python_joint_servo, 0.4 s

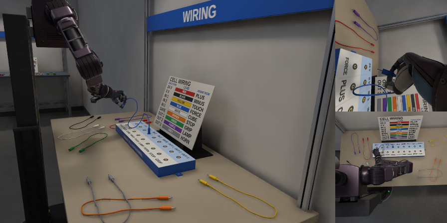R joints 19 46 -85 112 133 58 -124, 373 -113 170, 60 -29 -75, 65 72 25, 2, tips 14 28 90, 15 48 92, 6 38 53, -8 36 47, -18 35 43. Torso joints 935. Base. Camera -29 -1393 481, 45 86 -25, 89 -46 3
arm.servo_j([0.330, 0.807, -1.489, 1.958, 2.322, 1.020, -2.173])
arm.gripper.move(0.002)
arm.move_thumb(0.014, 0.028, 0.090)
arm.move_index(0.015, 0.048, 0.092)
arm.move_middle(0.006, 0.038, 0.053)
arm.move_ring(-0.008, 0.036, 0.047)
arm.move_little(-0.018, 0.035, 0.043)
torso.move(0.935)
base.move(0.000, 0.000, 0.000)

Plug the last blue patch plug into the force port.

arm.servo_j([0.359, 0.609, -1.563, 1.630, 2.167, 1.031, -2.350])
arm.gripper.move(0.000)
arm.move_thumb(0.015, 0.038, 0.085)
arm.move_index(0.017, 0.038, 0.086)
arm.move_middle(0.006, 0.038, 0.052)
arm.move_ring(-0.009, 0.036, 0.047)
arm.move_little(-0.018, 0.035, 0.042)
